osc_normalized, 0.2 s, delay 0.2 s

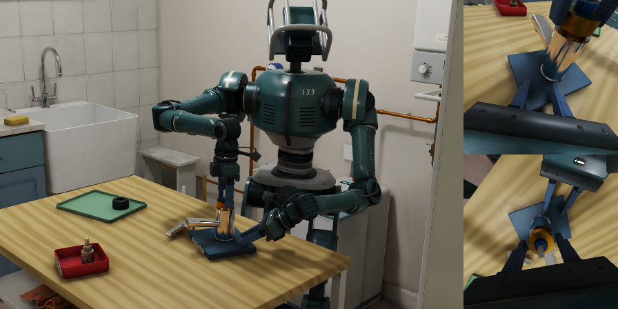R 503 -106 140, 0 -1 -100, 84 54 0, 58. L 522 -44 36, 8 -84 -54, -100 -9 0, 40. Base. Camera 2095 343 753, -93 -25 -28, -27 96 2

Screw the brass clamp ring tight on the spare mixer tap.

[0.003, -0.003, -0.001, 0.001, 0.002, 0.030, -0.05, 0.000, 0.000, 0.000, 0.000, 0.000, 0.000, 0.26, 0.000, 0.000, 0.000]
